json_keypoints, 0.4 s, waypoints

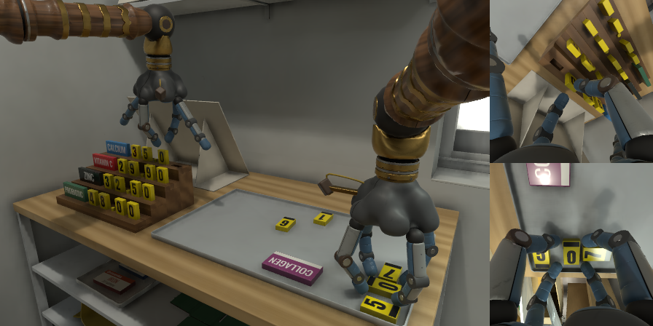R 505 -437 25, -1 0 -100, 50 -87 -1, 58, tips 0 -39 179, 39 0 179, 0 39 179, -38 0 179. L 740 112 187, 10 11 -99, -97 22 -7, 20, tips 0 20 179, 144 0 160, 0 -20 179, -145 0 158. Base. Camera -33 -386 377, 91 32 -28, 32 -95 -2
{"right": {"points": [506.0, -437.6, 145.5, 485.5, -403.6, 25.7, 524.5, -471.4, 25.3], "thumb": [0.0, -39.1, 178.6], "index": [38.6, -0.3, 179.1], "middle": [-0.1, 38.7, 178.8], "ring": [-38.4, -0.2, 178.7]}, "left": {"points": [728.4, 98.6, 305.4, 720.9, 116.2, 185.3, 759.5, 107.3, 188.1], "thumb": [0.0, 19.5, 178.9], "index": [143.6, 0.0, 159.7], "middle": [0.3, -19.7, 179.0], "ring": [-145.3, 0.1, 157.9]}, "base": [0.0, 0.0, 0.000]}

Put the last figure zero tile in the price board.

{"right": {"points": [505.0, -437.9, 140.9, 488.5, -410.2, 21.0, 520.3, -465.8, 20.9], "thumb": [0.0, -32.2, 178.2], "index": [31.4, -0.3, 178.0], "middle": [-0.1, 30.7, 178.8], "ring": [-31.5, -0.2, 177.8]}, "left": {"points": [681.8, 91.5, 332.2, 679.0, 73.8, 211.8, 718.2, 81.4, 216.5], "thumb": [0.0, 19.4, 178.9], "index": [146.7, 0.0, 156.8], "middle": [0.4, -20.1, 179.0], "ring": [-145.8, 0.1, 157.3]}, "base": [-0.1, 0.0, 0.000]}
